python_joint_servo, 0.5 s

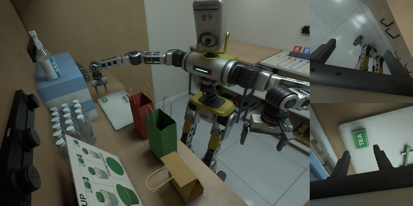R joints 96 57 -111 30 -74 85 -109, 472 -615 981, 1 0 -100, -99 16 -1, 53. L joints 105 95 -86 125 -80 106 -119, 291 395 1072, 0 0 -100, 50 -87 0, 110. Torso joints 446. Base. Camera 818 458 1574, -50 -65 -57, -74 66 -9
right.servo_j([1.669, 0.994, -1.935, 0.517, -1.291, 1.477, -1.909])
right.gripper.move(0.053)
left.servo_j([1.828, 1.660, -1.509, 2.176, -1.405, 1.842, -2.080])
left.gripper.move(0.110)
torso.move(0.446)
base.move(0.000, 0.000, 0.000)

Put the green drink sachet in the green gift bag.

right.servo_j([1.513, 0.950, -1.903, 0.438, -1.239, 1.380, -1.938])
